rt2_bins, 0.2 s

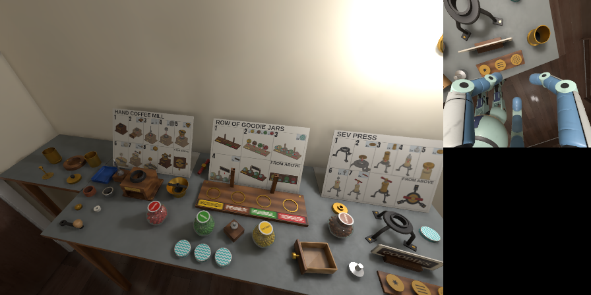R 306 -381 213, 7 -11 -99, -77 -63 1, 52, tips 0 -37 146, 28 16 146, -28 16 146. Base. Camera 56 226 707, 76 15 -64, 19 -98 0

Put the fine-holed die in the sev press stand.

0 131 122 87 140 136 129 152 128 123 130 137 133 130 119 133 130 128 128 128
